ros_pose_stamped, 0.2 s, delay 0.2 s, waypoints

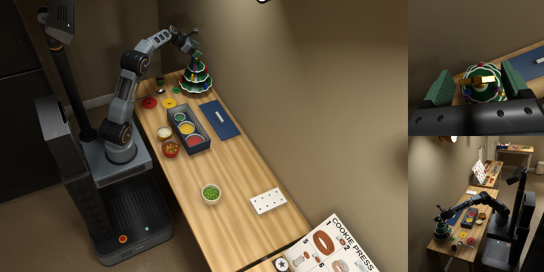R 618 319 283, 76 -20 -62, -25 -97 1, 76. Base. Camera -54 -964 1397, 31 52 -79, 89 -45 6
pose: {position: {x: 0.6184, y: 0.3191, z: 0.2826}, orientation: {x: 0.893, y: -0.109, z: 0.434, w: 0.059}}
gripper: {position: 0.0758}
base: {forward: 0.0000, left: 0.0000, turn_left: 0.000}

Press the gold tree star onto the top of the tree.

pose: {position: {x: 0.5797, y: 0.3293, z: 0.3285}, orientation: {x: 0.892, y: -0.110, z: 0.436, w: 0.057}}
